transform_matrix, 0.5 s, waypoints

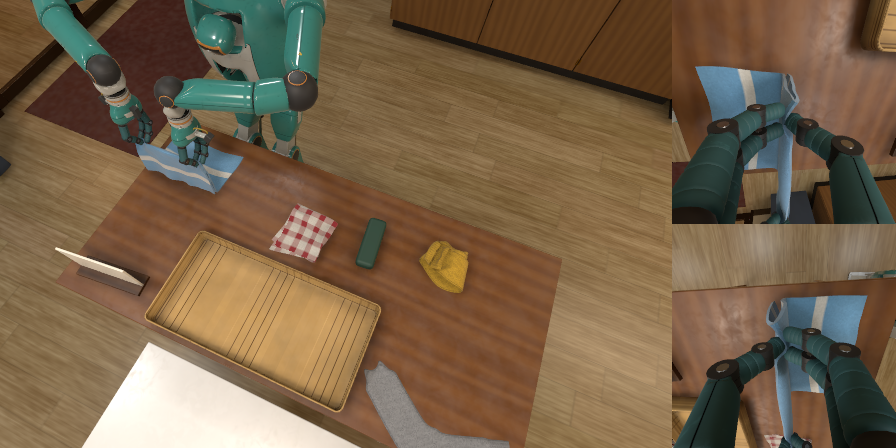R 492 -81 947, 9 0 -100, -100 -1 -9, 0, tips 0 -7 145, 12 7 146, -12 7 147. L 488 109 947, 12 2 -99, 99 0 12, 0, tips 0 10 146, 12 -7 146, -12 -7 146. Base. Camera 923 744 1878, -40 -18 -90, -42 91 0
right matrix: 0.006 -0.996 0.092 0.492 -1.000 -0.006 0.005 -0.081 -0.004 -0.092 -0.996 0.947; gripper: 0.000; thumb: 0.000 -0.007 0.145; index: 0.012 0.007 0.146; middle: -0.012 0.007 0.147
left matrix: -0.006 0.993 0.118 0.488 1.000 0.003 0.022 0.109 0.021 0.118 -0.993 0.947; gripper: 0.000; thumb: 0.000 0.010 0.146; index: 0.012 -0.007 0.146; middle: -0.012 -0.007 0.146
base: 0.000 0.000 0.000

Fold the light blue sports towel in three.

right matrix: 0.007 -0.930 0.368 0.393 -1.000 -0.007 0.002 -0.082 0.000 -0.368 -0.930 0.892; thumb: 0.000 0.020 0.128; index: 0.012 -0.014 0.135; middle: -0.012 -0.016 0.134
left matrix: -0.002 0.918 0.396 0.393 1.000 -0.005 0.017 0.110 0.018 0.396 -0.918 0.889; thumb: 0.000 -0.019 0.128; index: 0.012 0.014 0.135; middle: -0.012 0.015 0.135
